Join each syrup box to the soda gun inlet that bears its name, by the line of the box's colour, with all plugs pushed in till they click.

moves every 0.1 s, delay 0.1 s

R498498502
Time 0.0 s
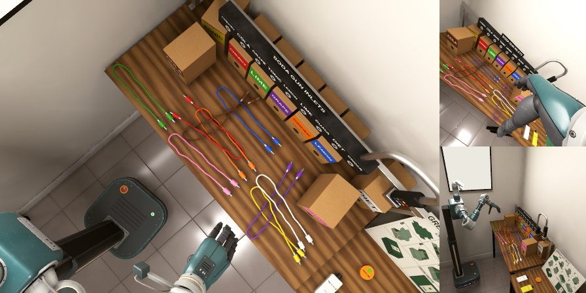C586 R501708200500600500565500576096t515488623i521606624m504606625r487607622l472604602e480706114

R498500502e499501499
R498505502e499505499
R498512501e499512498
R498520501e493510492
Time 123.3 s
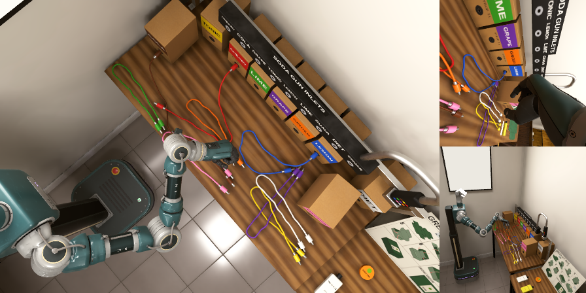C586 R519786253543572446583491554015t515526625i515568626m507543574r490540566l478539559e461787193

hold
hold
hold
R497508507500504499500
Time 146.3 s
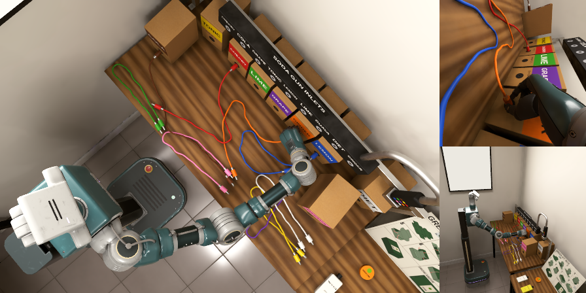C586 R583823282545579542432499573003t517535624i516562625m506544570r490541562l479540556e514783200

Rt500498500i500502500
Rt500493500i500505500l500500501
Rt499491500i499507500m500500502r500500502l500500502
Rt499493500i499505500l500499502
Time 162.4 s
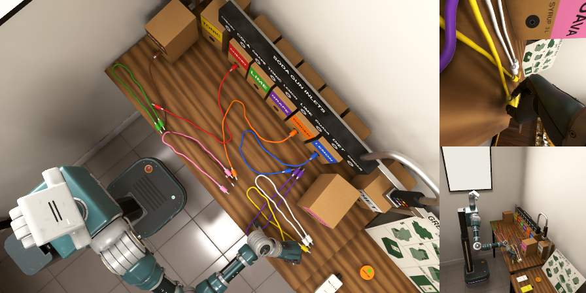C586 R580830161526568431594500535003t515534623i516560624m507544567r490540559l479539554e481790134

R488444509501482500500t502512496i502486495m500500497l500501498
R486444511501479500500t501511497i502488496r499501498
R487446511501479500500t502515495i503484494m500501498l500501499
R487448510500479500500t501514496i502486496r499502499
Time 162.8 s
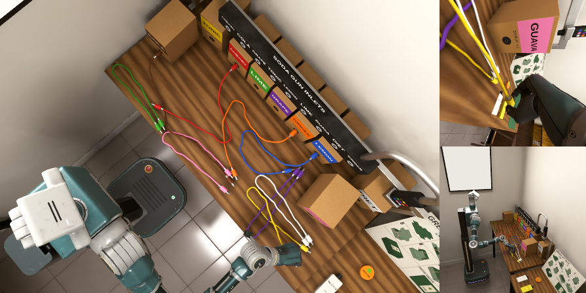C586 R576808165541568440583500557004t515533623i516560624m507544563r490541556l478540551e478780124

R487448510500479501500t502517494i503483494l500501500
R487448509500479501500t502521492i503479491l500501500
R487446509501480500500t503524490i505476489
R486445509501480500500t503527488i505473487
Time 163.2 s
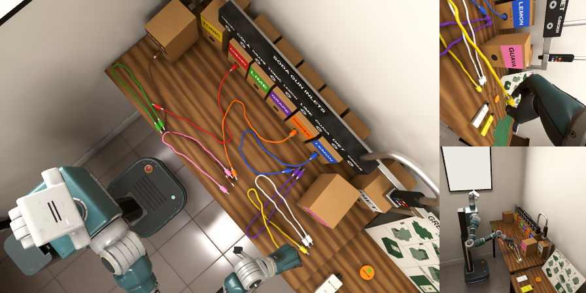C586 R571785170558569457560500580004t515533623i516560624m507545562r490543556l478542551e473774118

R484443510500480500500t503530486i506471485
R483442509499480500500
R482441509500482499500
R481442508500483499500i506470485e515485502
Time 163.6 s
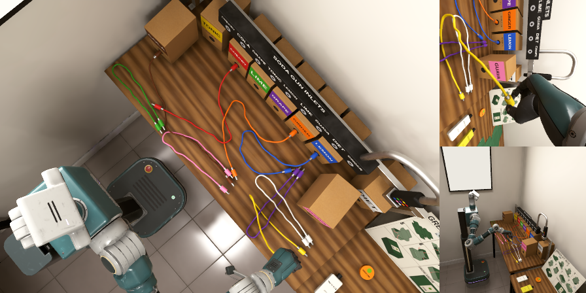C586 R566765174567569472539500592003t515534623i516560624m507545562r490543556l478542551e474772118

R481442508500484499500
R481442507500484500500
R481441507500484500500
R481442507500484500500
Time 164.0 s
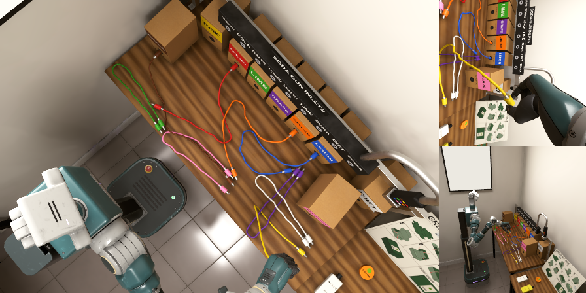C586 R559742177572568488517500599003t515534623i516560624m507545562r490543556l478542551e481766119

R482442508500484499500
R484442509500484499500
R487442511499484499500
R491442514500485498500
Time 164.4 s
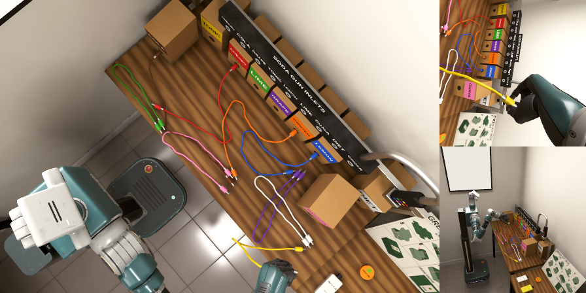C586 R553715182574567506492500600003t514534623i516560624m507545562r490543556l478542551e493749124

R495442517500485498500
R499442518500486498500
R501443519501486498500
R502443520501486497500e512452524
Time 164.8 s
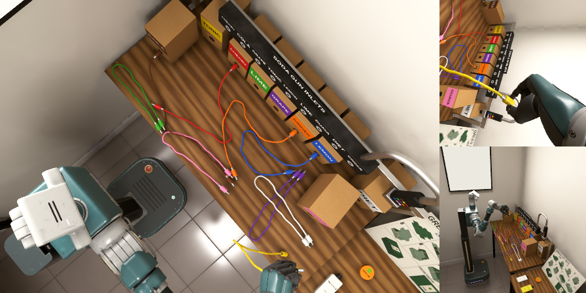C586 R552692190573565522471500596003t514534623i516560624m507545562r490543556l478542551e499729131

R502444521501486497500
R504445524501486497500
R509451529501486498500
R516461537501487498500t505529487
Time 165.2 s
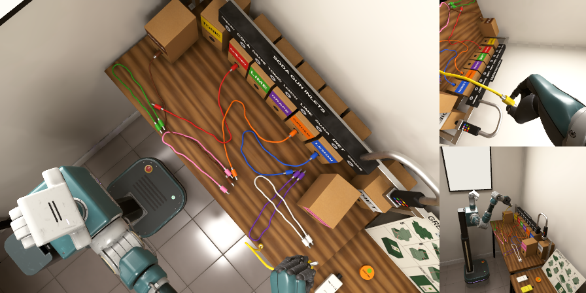C586 R555670200569563537453500588003t514534623i516560624m507545562r490543556l478542551e503708144

R522477543501488499500
R526490546501490499500
R525499540500493499500
R519502531500496499500
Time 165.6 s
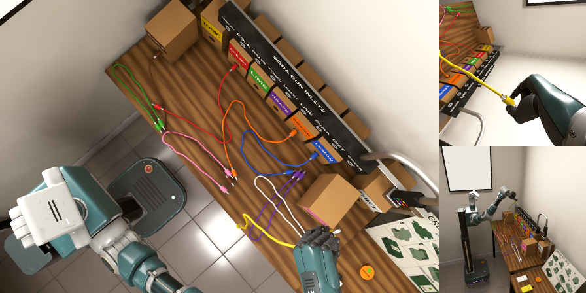C586 R564665217563562547441500581003t514534623i516560624m507545562r490543556l478542551e505698157

R509501518501498499500
R502499507501499499500
hold
hold
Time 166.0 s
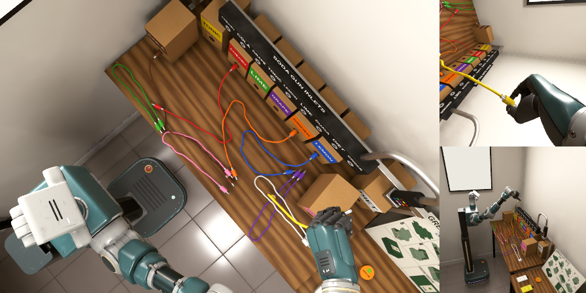C586 R568665223562561549438500579003t514534623i516560624m507545562r490543556l478542551e506695166

hold
hold
hold
hold
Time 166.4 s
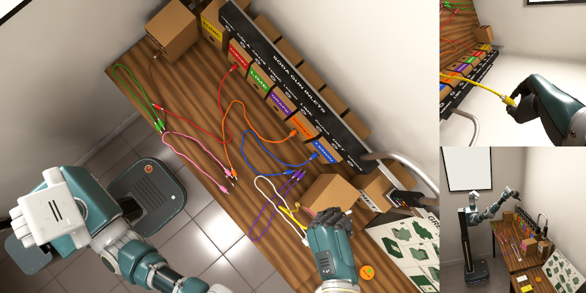C586 R568666223562561549438500579003t514534623i516560624m507545562r490543556l478542551e506695166

R496500500
hold
hold
Rt506529487
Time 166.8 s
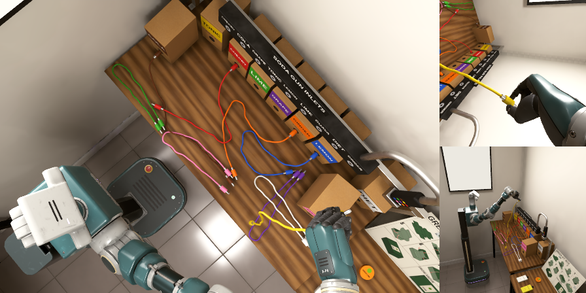C586 R568666223562561549438500579003t514534623i516560624m507545562r490543556l478542551e506695166

hold
hold
hold
hold
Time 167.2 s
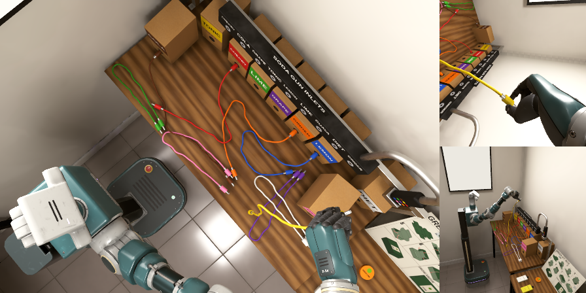C586 R568666223562561549438500579003t516534623i516560624m507545562r490543556l478542551e506695166

hold
hold
hold
hold
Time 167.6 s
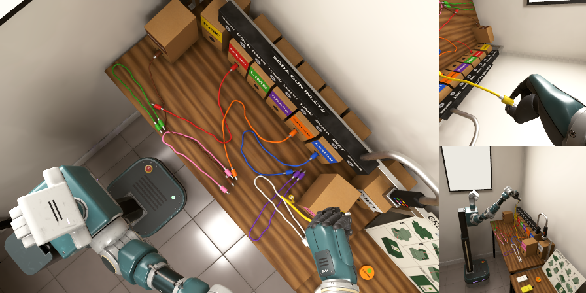C586 R568666223562561549438500579003t517534623i516560624m507545562r490543556l478542551e506695166

hold
hold
hold
hold
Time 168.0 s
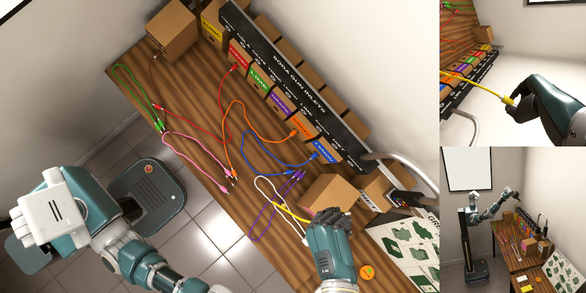C586 R568666223562561549438500579003t517534623i516560624m507545562r490543556l478542551e506695166

hold
Rt502529486
hold
hold
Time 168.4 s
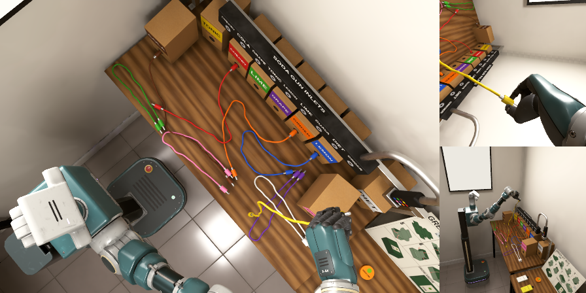C586 R568666223562561549438500579003t516534623i516560624m507545562r490543556l478542551e506695166

hold
hold
hold
hold
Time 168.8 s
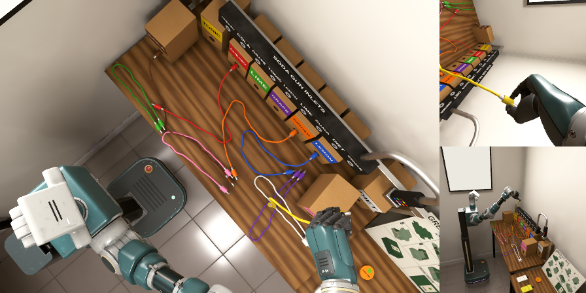C586 R568666223562561549438500579003t516534623i516560624m507545562r490543556l478542551e506695166

hold
hold
hold
hold
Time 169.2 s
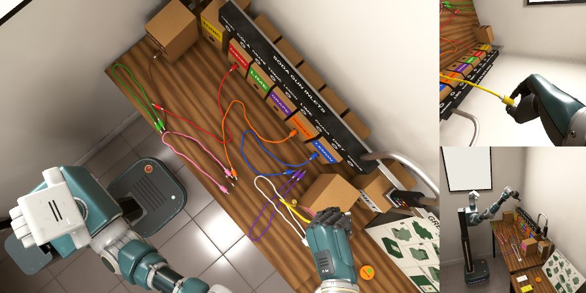C586 R568666223562561549438500579003t515534623i516560624m507545562r490543556l478542551e506695166

hold
hold
hold
hold
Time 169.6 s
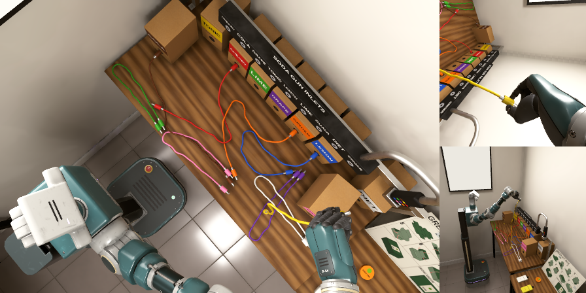C586 R568666223562561549438500579003t515534623i516560624m507545562r490543556l478542551e506695166

hold
hold
hold
hold
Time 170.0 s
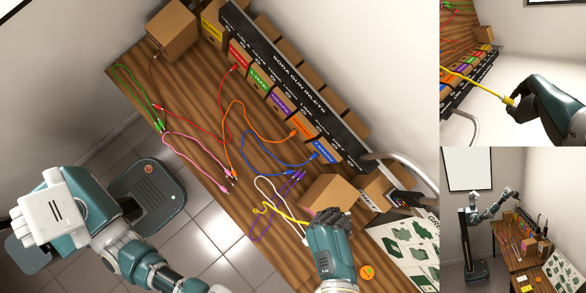C586 R568666223562561549438500579003t515534623i516560624m507545562r490543556l478542551e506695166

hold
hold
hold
hold
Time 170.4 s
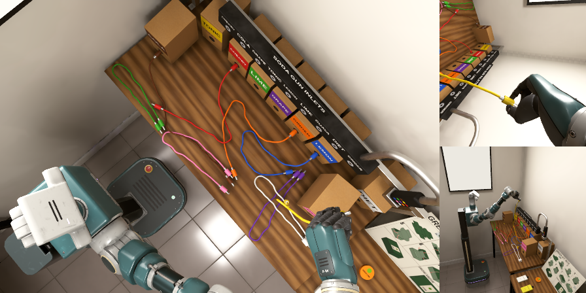C586 R568666223562561549438500579003t514534623i516560624m507545562r490543556l478542551e506695166

hold
hold
hold
hold
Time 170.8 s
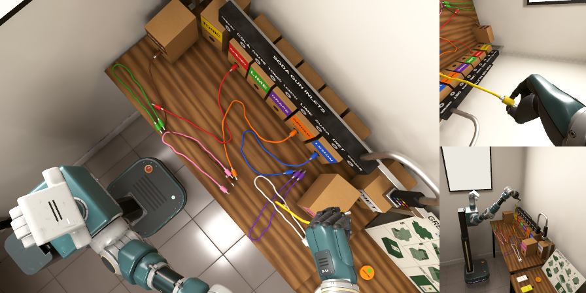C586 R568666223562561549438500579003t514534623i516560624m507545562r490543556l478542551e506695166

hold
hold
hold
hold
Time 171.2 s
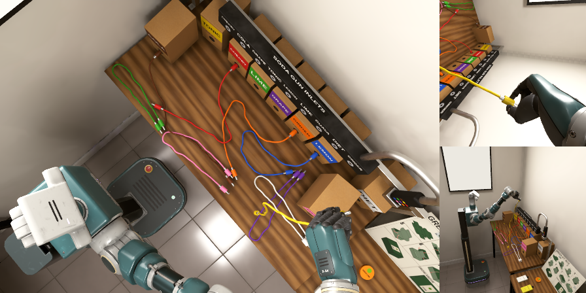C586 R568666223562561549438500579003t514534623i516560624m507545562r490543556l478542551e506695166

hold
hold
hold
hold
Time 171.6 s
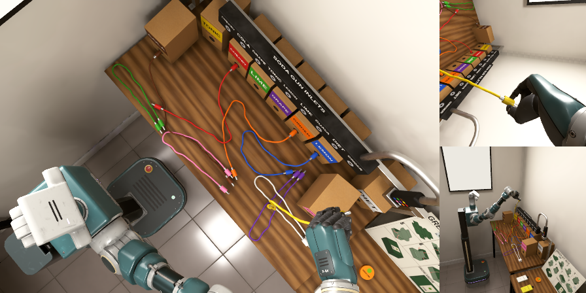C586 R568666223562561549438500579003t514534623i516560624m507545562r490543556l478542551e506695166

Rt506529487i506470484
hold
hold
hold
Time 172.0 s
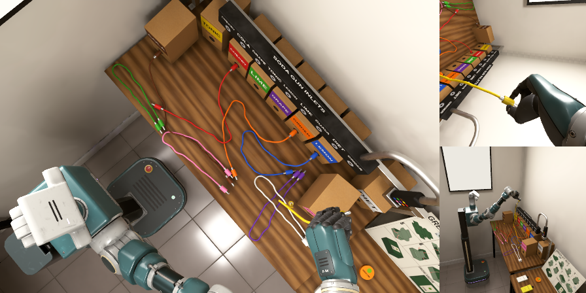C586 R568666223562561549438500579003t514534623i516560624m507545562r490543556l478542551e506695166

hold
hold
hold
hold
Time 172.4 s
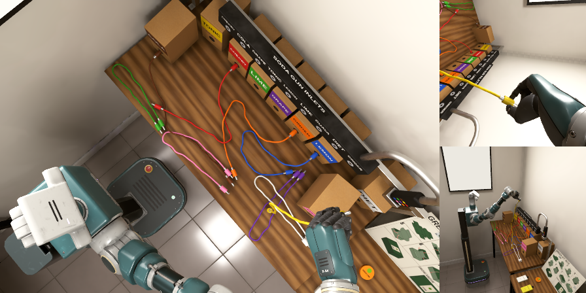C586 R568666223562561549438500579003t514534623i516560624m507545562r490543556l478542551e506695166

hold
hold
hold
hold
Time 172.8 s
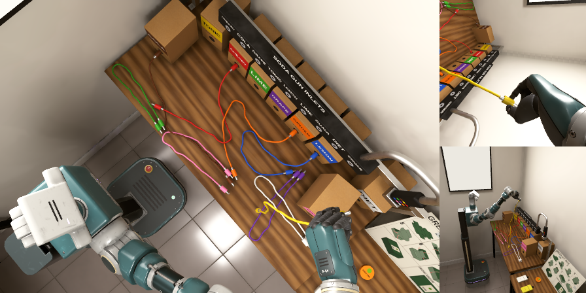C586 R568666223562561549438500579003t514534623i516560624m507545562r490543556l478542551e506695166

hold
hold
hold
hold
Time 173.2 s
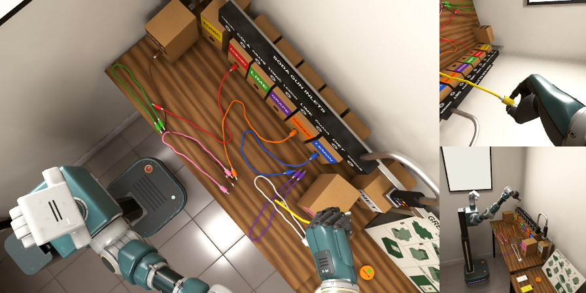C586 R568666223562561549438500579003t514534623i516560624m507545562r490543556l478542551e506695166

hold
hold
hold
hold
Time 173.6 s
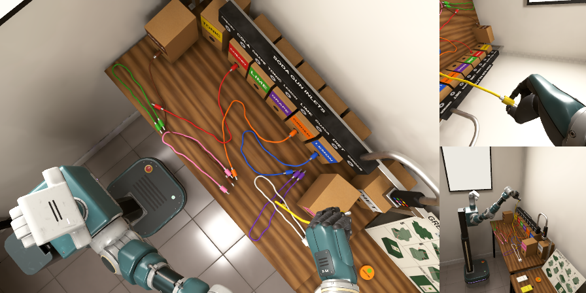C586 R568666223562561549438500579003t514534623i516560624m507545562r490543556l478542551e506695166

hold
Rt507529487
hold
hold
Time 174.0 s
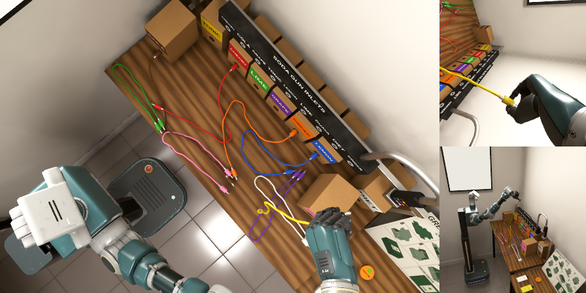C586 R568666223562561549438500579003t515534623i516560624m507545562r490543556l478542551e506695166

hold
hold
hold
hold
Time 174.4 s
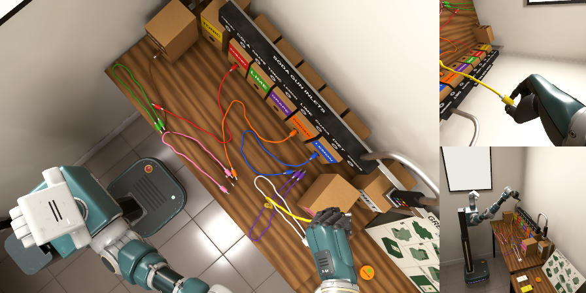C586 R568666223562561549438500579004t517533623i516560624m507545562r490543556l478542551e506695166

hold
hold
hold
Rt503530486
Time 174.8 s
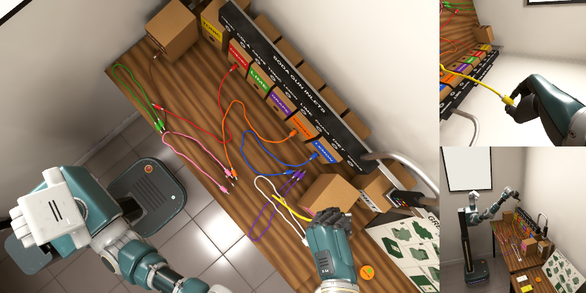C586 R568666223562561549438500579004t517533623i516560624m507545562r490543556l478542551e506695166

hold
hold
hold
hold
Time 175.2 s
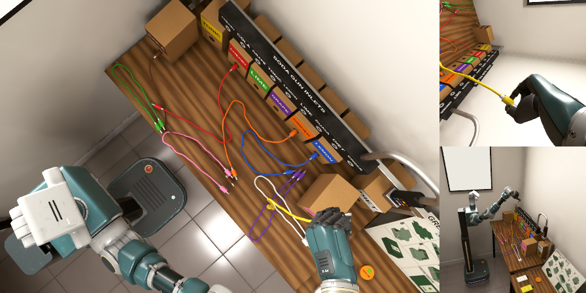C586 R568666223562561549438500579004t517533623i516560624m507545562r490543556l478542551e506695166

hold
hold
hold
hold
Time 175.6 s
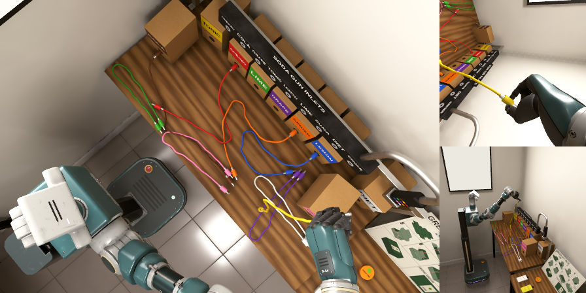C586 R568666223562561549438500579004t516533623i516560624m507545562r490543556l478542551e506695166

hold
R492506507499501500500
R485514515499502500500
R479527522499503501500e509530476
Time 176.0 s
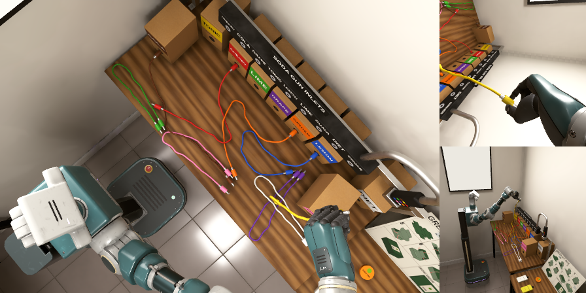C586 R567667225562562548439500579004t516534623i516560624m507545562r490543556l478542551e506696165

R477536525500503501500
R479544524500502502500
R482548521499502502500
R485551518499502502500
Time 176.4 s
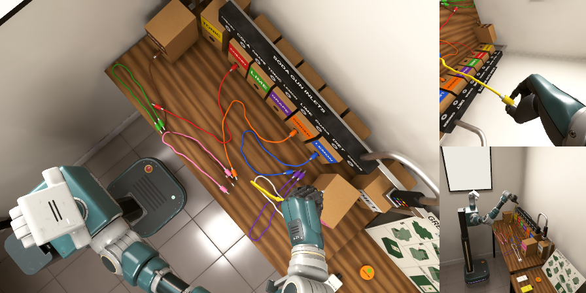C586 R558685235564563545443500582004t516534623i516560624m507545562r490543556l478542551e509711152

R487552517499502502500
R487551516499502503500
R488551516498502503500
R487551516498502503500
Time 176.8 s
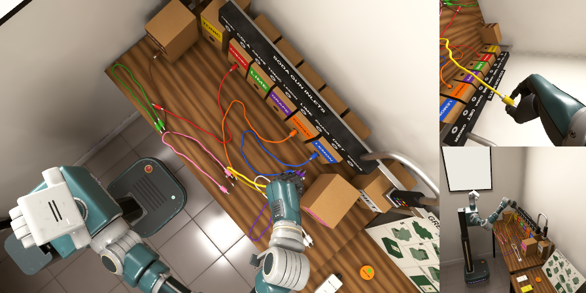C586 R554706241563566541445500584004t516534623i516560624m507545562r490543556l478542551e509720145

R488551516498502502500t503529487
R488549515499502502500
R489545514499502502500
R491535511499501502500e497506494
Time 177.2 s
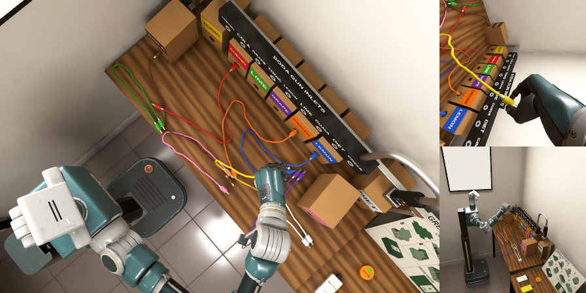C586 R550724247562568538448500585004t515533623i516560624m507545562r490543556l478542551e508725142

R493525508
R495512504
hold
hold
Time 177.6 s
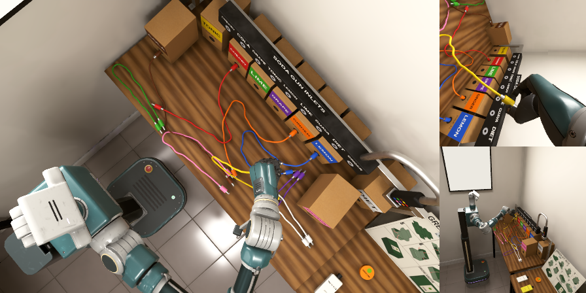C586 R548733250562569537448500585004t515533623i516560624m507545562r490543556l478542551e507727141

hold
hold
hold
R499499500
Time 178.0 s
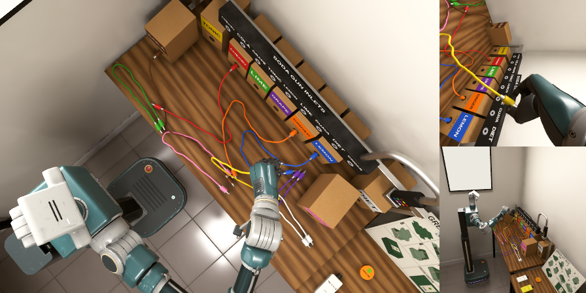C586 R548733249562569538448500585004t515533623i516560624m507545562r490543556l478542551e507727141

hold
hold
hold
hold
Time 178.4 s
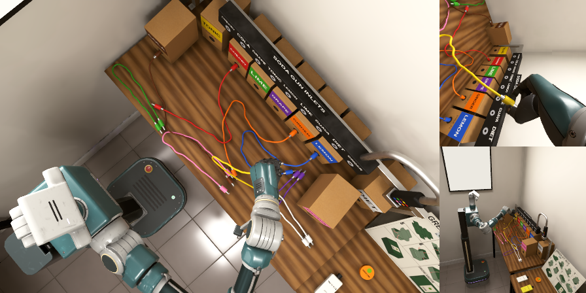C586 R549733249562569538448500585004t514533623i516560624m507545562r490543556l478542551e507727141

R498499500
R499499499500501500500t506530486
R499499498 B500500501
R499499497 B500500503
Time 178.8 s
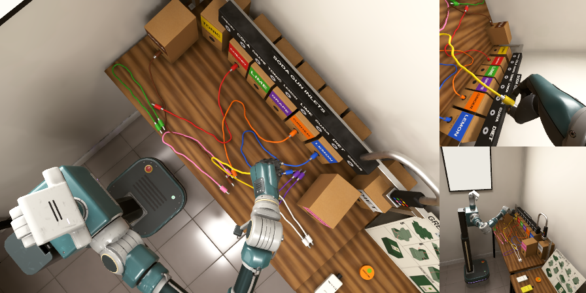C586 R549733249562569537449500586004t514534623i516560624m507545562r490543556l478542551e507727141

R499499496 B499501504
R500499496500501500500 B499501505
R500499495 B499501505
R501499494500501500500 B500500507
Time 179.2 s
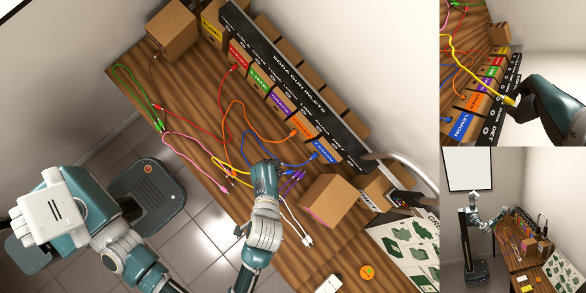C586 R548733249562569537448500586004t515533623i516560624m507545562r490543556l478542551e507727141

R502500492500502500500 B499501508
R502500491 B499501509
R501499491500502500500 B499501509
R502498490500502500500 B499501510
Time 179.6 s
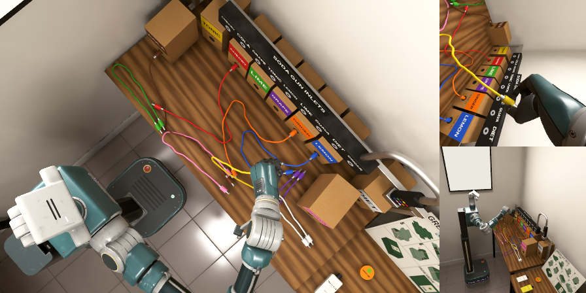C586 R548733249561569538448500586004t515533623i516560624m507545562r490543556l478542551e507729142

R504499488500502500500 B499501511
R504500488500502500500 B498502512
R503499487500503500500 B498502513
R503499486499503500500 B498502514
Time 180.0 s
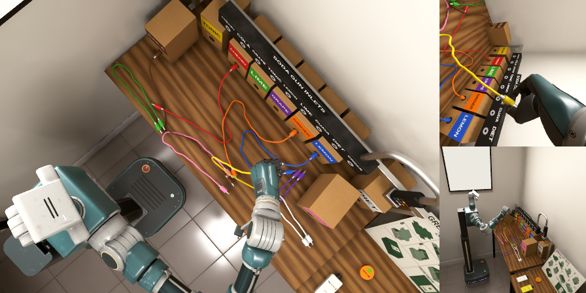C586 R549733249561570538448499585004t515533623i516560624m507545562r490543556l478542551e507731143

R503499485499503499500 B499502515
R505500485500503499500 B498502515
R506500483500504500500 B498502516
R505499482500504500500 B498502517
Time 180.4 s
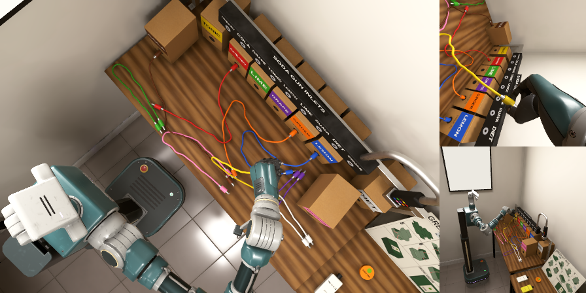C586 R549733249562569537448500586004t515533623i516560624m507545562r490543556l478542551e507734145

R505498481500504500500 B498502518
R506499482500503500500 B498502519
R506499481500503500500 B498502520
R506500480500504500500 B498502520
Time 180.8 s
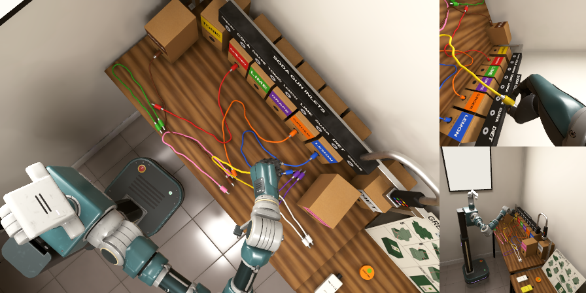C586 R549733249561569538448500586004t515533623i516560624m507545562r490543556l478542551e508737146

R507500479500505500500 B497502521
R507499478500504500500 B497503521
R507499477499504500500 B497503522
R507499477499505500500t507530486i505471485 B497503522
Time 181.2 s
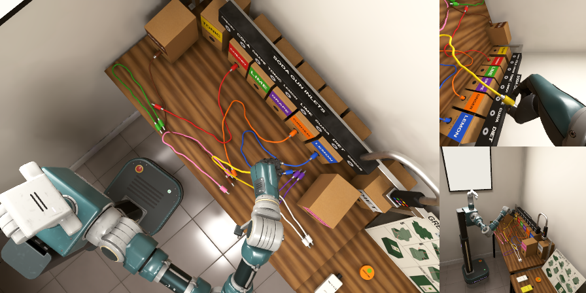C586 R549733249561569538448499585004t515533623i516560624m507545562r490543556l478542551e508742149

R507499477500505500500 B497502523
R508499476500505500500 B497503524
R508499475500505500500 B497503524
R508500475500505500500e493510491 B497503525
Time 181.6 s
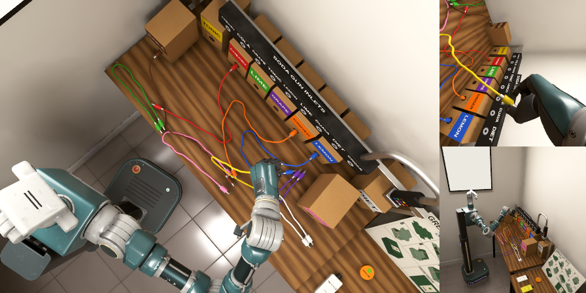C586 R549733249561570537448500586004t517533623i517560624m507545562r490543556l478542551e508746153

R507500475500505500500 B497503525
R509500474500505500500 B497503526
R509499473500505499500 B497503526
R509499473499505499500 B497503526
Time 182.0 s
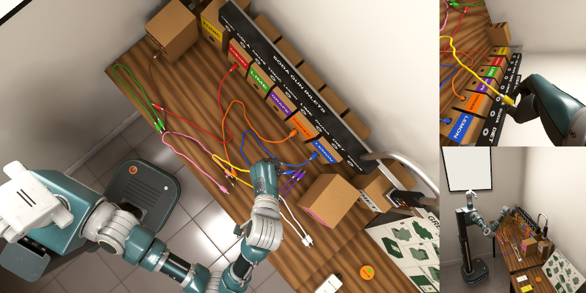C586 R549733250561569538448500586004t517533623i517560624m507545562r490543556l478542551e507752159

R509499473499505500500 B497503526
R509499473500505500500 B497503526
R509499473500506500500 B497503527
R509500472500506500500 B497503527
